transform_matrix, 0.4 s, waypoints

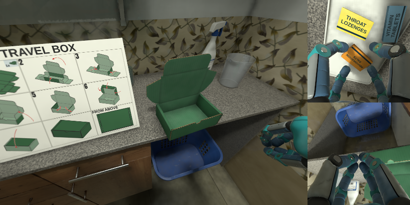R 318 -197 134, 41 0 -91, 52 82 24, 7, tips 0 -10 123, 10 0 127, 0 10 123, -10 0 123. L 273 724 84, 2 -3 -100, -100 -2 -1, 50, tips 0 32 123, 31 0 123, 0 -31 123, -31 0 123. Base. Head 12 42. Camera 157 18 355, 73 16 -67, 21 -98 0
right matrix: -0.747 0.524 0.408 0.318 0.575 0.818 0.003 -0.197 -0.333 0.237 -0.913 0.134; gripper: 0.007; thumb: 0.000 -0.010 0.123; index: 0.010 0.000 0.127; middle: 0.000 0.010 0.123; ring: -0.010 0.000 0.123
left matrix: 0.022 -1.000 0.015 0.273 -0.999 -0.022 -0.029 0.724 0.030 -0.015 -0.999 0.084; gripper: 0.050; thumb: 0.000 0.032 0.123; index: 0.031 0.000 0.123; middle: 0.000 -0.031 0.123; ring: -0.031 0.000 0.123
base: 0.000 0.000 0.000
head: 0.211 0.733

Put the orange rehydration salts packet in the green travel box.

right matrix: -0.748 0.524 0.408 0.318 0.575 0.818 0.002 -0.197 -0.332 0.236 -0.913 0.134; thumb: 0.000 -0.011 0.123; index: 0.009 0.000 0.127
left matrix: 0.036 -0.999 0.009 0.304 -0.999 -0.036 -0.001 0.752 0.001 -0.009 -1.000 0.084; index: 0.032 0.000 0.123; ring: -0.032 0.000 0.123
base: 0.000 0.000 -0.001
